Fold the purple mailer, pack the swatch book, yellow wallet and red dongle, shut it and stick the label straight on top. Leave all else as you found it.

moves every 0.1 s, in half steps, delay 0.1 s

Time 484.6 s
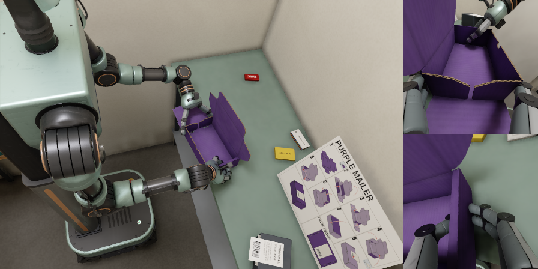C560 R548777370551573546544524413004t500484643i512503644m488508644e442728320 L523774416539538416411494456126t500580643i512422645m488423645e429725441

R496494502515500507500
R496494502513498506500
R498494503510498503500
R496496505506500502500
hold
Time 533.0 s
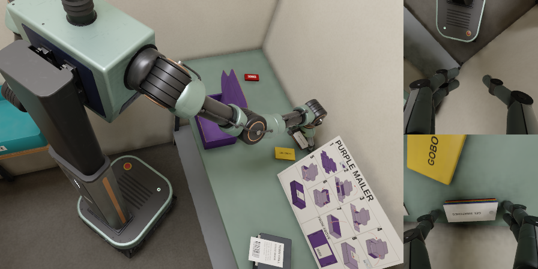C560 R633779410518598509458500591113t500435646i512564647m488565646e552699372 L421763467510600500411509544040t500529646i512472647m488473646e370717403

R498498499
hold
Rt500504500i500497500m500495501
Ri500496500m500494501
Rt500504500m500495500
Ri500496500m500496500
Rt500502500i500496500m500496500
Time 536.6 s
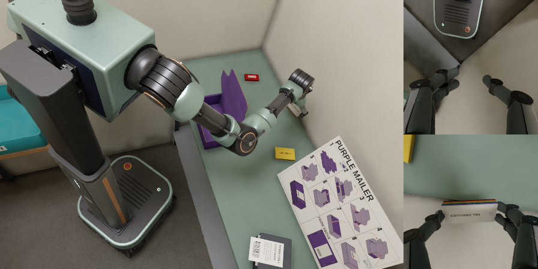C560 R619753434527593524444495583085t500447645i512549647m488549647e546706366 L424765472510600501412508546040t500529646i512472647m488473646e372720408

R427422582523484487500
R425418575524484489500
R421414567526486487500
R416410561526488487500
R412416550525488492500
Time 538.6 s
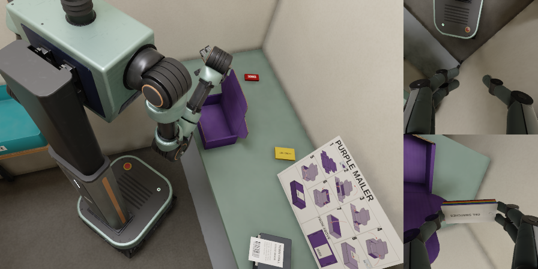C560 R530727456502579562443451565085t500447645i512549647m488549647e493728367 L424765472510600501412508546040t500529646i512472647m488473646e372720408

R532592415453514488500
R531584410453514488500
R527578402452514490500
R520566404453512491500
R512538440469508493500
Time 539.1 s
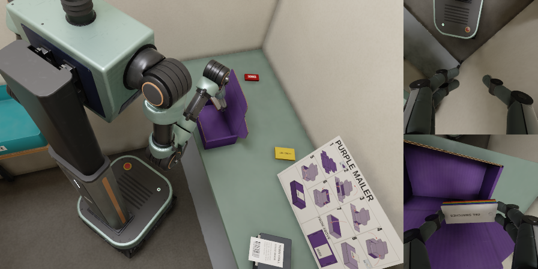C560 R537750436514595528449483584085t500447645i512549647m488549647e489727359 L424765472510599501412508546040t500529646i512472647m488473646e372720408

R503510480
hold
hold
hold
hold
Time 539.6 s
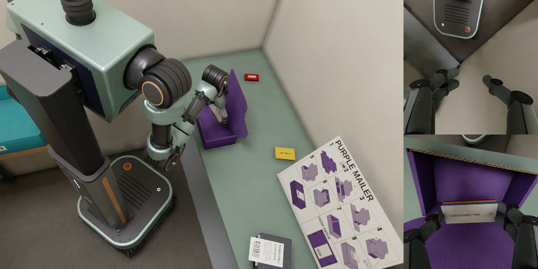C560 R540757425518598509453500588085t500447645i512549647m488549647e487727358 L423765472510600501412508546040t500529646i512472647m488473646e371720408

R501498498
R501500498 L500498497
hold
hold
hold
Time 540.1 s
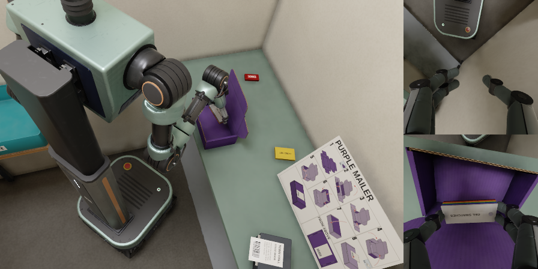C560 R540757425518598510453500588085t500447645i512549647m488549647e488727358 L424765471510599501412508546040t500529646i512472647m488473646e372720407

R497530500
R494564501501498498500
R496578499
R498574499
R498560499
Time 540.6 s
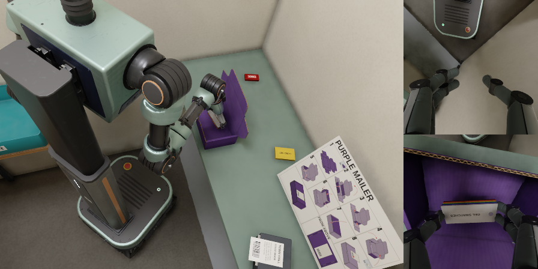C560 R539768425519598510452500588085t500447645i512549647m488549647e484727355 L424765471510599501412508546040t500529646i512472647m488473646e372720407

R498542499
R498520499
R498506499
hold
hold
R500498500t500507500i500495500m500495500
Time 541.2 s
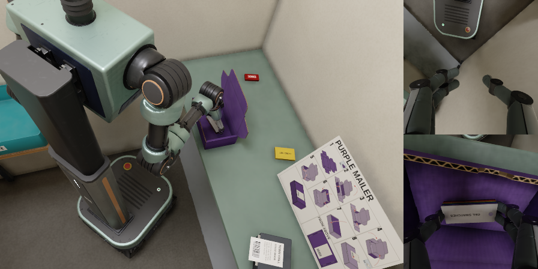C560 R539778425519598510452500588086t500447645i512549647m488549647e483726354 L424765471510599501412508546040t500529646i512472647m488473646e372720407

Rt500501500i500500501m500500501
Rt500498500i500502500m500502500
Rt500497500i500503500m500503500
Rt500496500i500503500m500503500
Rt500494500i500507500m500507500
Rt500496500
Rt500498500
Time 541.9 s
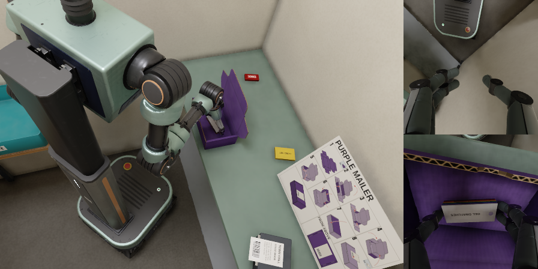C560 R539778425519598510452500588098t500441645i512556647m488555647e483727354 L424765471510599501412508546040t500529646i512472647m488473646e372720407

hold
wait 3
R498480499
R500450500
R500424500
R499404504502498501500
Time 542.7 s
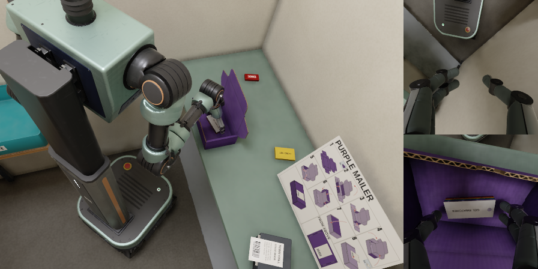C560 R539775425519598510452500588101t500440645i512558647m488558647e483727355 L424765471510600501412508546040t500529646i512472647m488473646e372720407

R499420504
R499460502
R500490500
hold
hold
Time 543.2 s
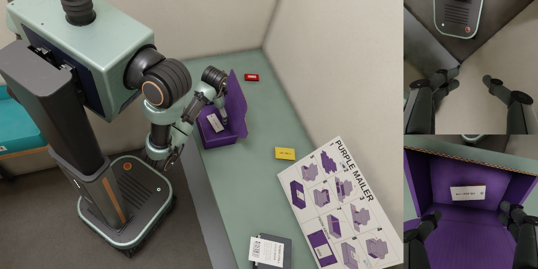C560 R539758426518598511451499587101t500440645i512558647m488558647e486727358 L424765471510600501412508546040t500529646i512472647m488473646e372720407

hold
R493470531515488504500t500507500i500497500m500497500
R484442564529476508500t500508500i500489500m500489500
R477430587538468510500t500506500
R471432594542466511500i500496500m500496500
R466426593547464512500i500497500m500497500
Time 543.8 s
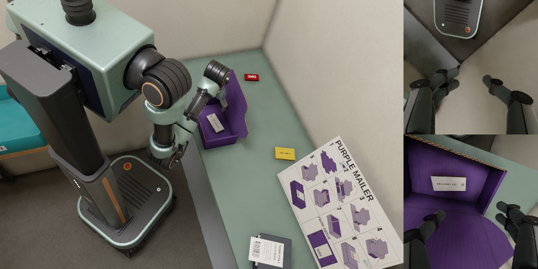C560 R537751435512596526442485580088t500446645i512552647m488552647e490728361 L424765471510599501412508546040t500529646i512472647m488473646e372720407

R460416588548462513500t500501500
R456410575547464512500t500503500
R456406565544466512500t500501500i500500499m500500499
R463410553541472512500t500505501i500497500m500497500
R474416543536480513500t500503500i500500499m500500499
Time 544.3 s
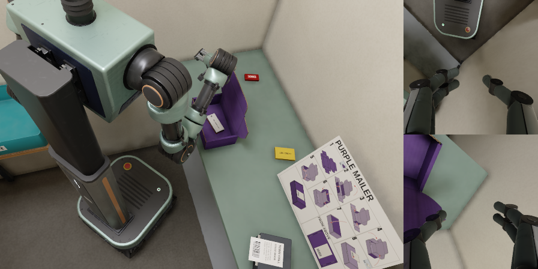C560 R527729460488576564424452543082t500449645i512548647m488547647e500727367 L424765471510600501412508546040t500529646i512472647m488473646e372720407

R488428531528488517500t500504500i500497500m500497500
R503440522519498521500t500500499i500501500m500501500
R522458515511508522500
R537468511504516524500t500499500
R555482508494526526500
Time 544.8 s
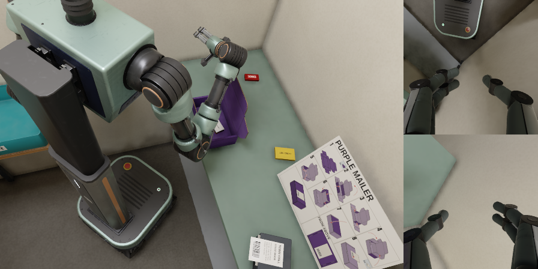C560 R524708470471554579431431521077t500452645i512547647m488546646e514725367 L424765471510599501412508546040t500529646i512472647m488473646e372720407

R574494503489536530500
R597504498485548532500
R610512490482554529500
R615516481482554526500
R617520475484554523500
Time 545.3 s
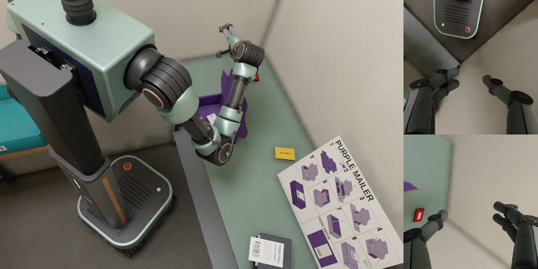C560 R546707471485556581464420548078t500451645i512547647m488547647e531717361 L424765471510600501412508546040t500529646i512472647m488473646e372720407

R610526468485550516500
R606532460483546512500
R594538452484538508500
R586546446482532503500
R577554439477524500500
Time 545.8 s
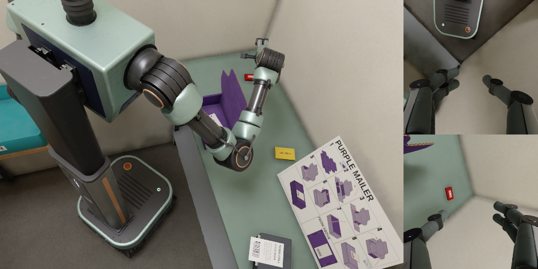C560 R577716461510568573501427568078t500451645i512547647m488547647e543707351 L424765471510600501412508546040t500529646i512472647m488473646e372720407

R570562431473518496500
R560572422468510495500
R550578415465504495500
R544576407464502494500
R538574405464500494500
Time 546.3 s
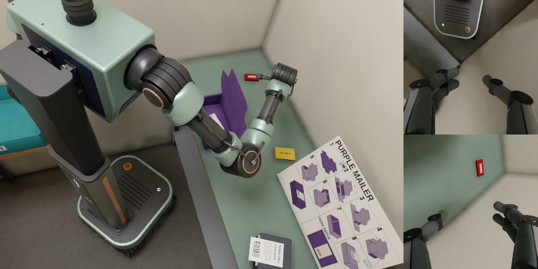C560 R594732444520582554511443582078t500451645i512547647m488547647e546701343 L424765471510600501412508546040t500529646i512472647m488473646e372720407

R535568398463498496500
R534564394463498499500
R532558390463498499500
R528552392464498500500
R525546385463496501500
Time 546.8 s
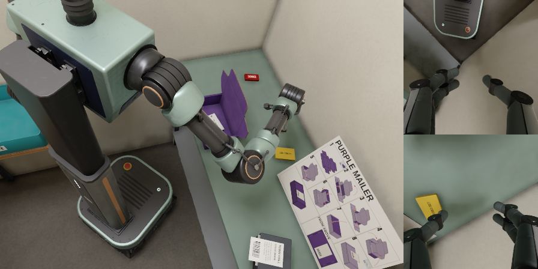C560 R606753414522595521508476597078t500451645i512547647m488547647e547697336 L424765471510600501412508546040t500529646i512472647m488473646e372720407

R520538391465496503500
R511522432476498501500
R502506476
hold
hold
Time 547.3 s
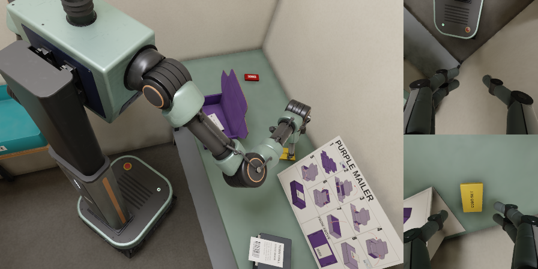C560 R611762392520598499506500600078t500451645i512547647m488547647e547694333 L424765471510600502412508546040t500529646i512472647m488473646e372720407

hold
hold
R497496500
hold
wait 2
R500528503501502498500
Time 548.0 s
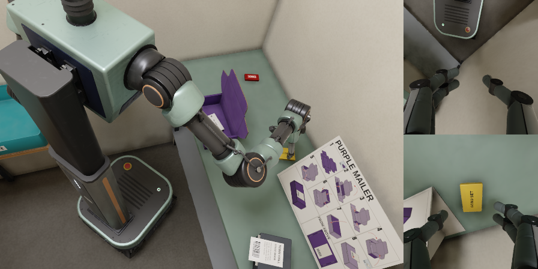C560 R610762392521598499506500600078t500451645i512547647m488547647e547694333 L424765471510600501412508546040t500529646i512472647m488473646e372720407

R505556504
R505562504
R506548502500500500500
R506540499
R506534499
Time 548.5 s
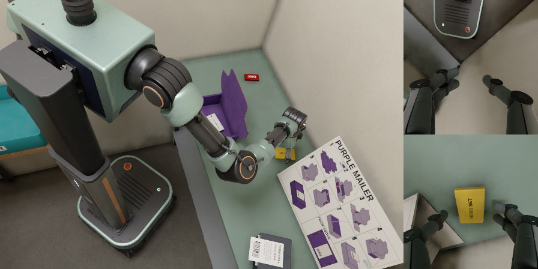C560 R612775393520598499507500600078t500451645i512547647m488547647e543702339 L424765471510600501412508546040t500529646i512472647m488473646e372720407

R503520500
hold
hold
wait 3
R500496497
hold
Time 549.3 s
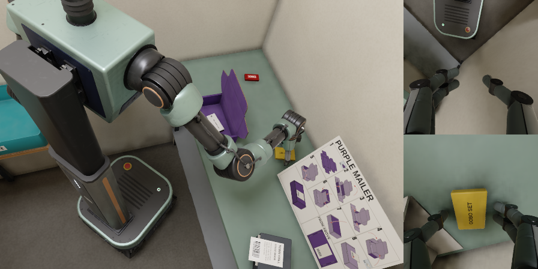C560 R613779393521598499507500600078t500451645i512547647m488547647e542705343 L424765471510600501412508546040t500529646i512472647m488473646e372720407

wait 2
Rt500505500i500495500m500495500
hold
Rt500505500i500495500m500495500
Rt500504500i500495500m500495500
Rt500504500i500495500m500495500
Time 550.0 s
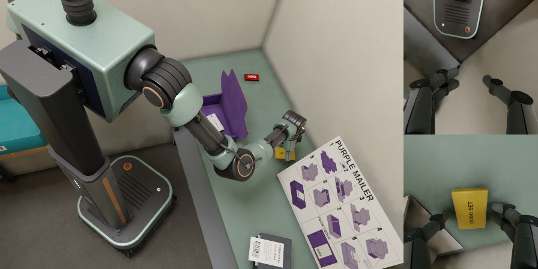C560 R613779392521598499507500600070t500456645i512543647m488543647e542704342 L424765471510600501412508546040t500529646i512472647m488473646e372720407

Rt500504500i500495500m500495500
Rt500505500i500495500m500495500
Rt500505500i500495500m500495500
Rt500505500i500495500m500495500
Rt500505500i500495500m500495500
